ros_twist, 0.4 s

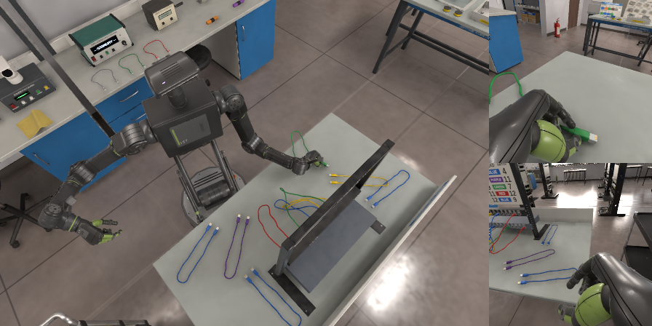R 329 -425 287, -12 63 -77, 98 18 -1, 14, tips 15 26 124, 15 67 125, 6 44 74, -10 40 66, -22 39 60. L 350 574 16, 32 57 -76, 87 -49 0, 2, tips 15 -35 123, 16 -61 124, 6 -44 68, -10 -40 61, -21 -40 54. Base. Camera 859 -54 1322, -47 17 -87, 44 90 -6

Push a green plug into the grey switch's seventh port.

right_twist: {linear: {x: 0.000, y: 0.000, z: 0.000}, angular: {x: 0.00, y: 0.00, z: 0.00}}
right_gripper: {position: 0.014}
right_thumb: {thumb_x: 0.000, thumb_y: 0.000, thumb_z: 0.000}
right_index: {index_x: 0.000, index_y: 0.000, index_z: 0.000}
right_middle: {middle_x: 0.000, middle_y: 0.000, middle_z: 0.000}
right_ring: {ring_x: 0.000, ring_y: 0.000, ring_z: 0.000}
right_little: {little_x: 0.000, little_y: 0.000, little_z: 0.000}
left_twist: {linear: {x: -0.031, y: -0.050, z: 0.141}, angular: {x: 0.00, y: 0.00, z: 0.00}}
left_gripper: {position: 0.014}
left_thumb: {thumb_x: -0.003, thumb_y: 0.013, thumb_z: 0.001}
left_index: {index_x: -0.002, index_y: -0.010, index_z: 0.002}
left_middle: {middle_x: 0.000, middle_y: 0.000, middle_z: 0.013}
left_ring: {ring_x: 0.000, ring_y: 0.000, ring_z: 0.013}
left_little: {little_x: -0.002, little_y: 0.002, little_z: 0.010}
cmd_vel: {linear: {x: 0.000, y: 0.000}, angular: {z: 0.000}}
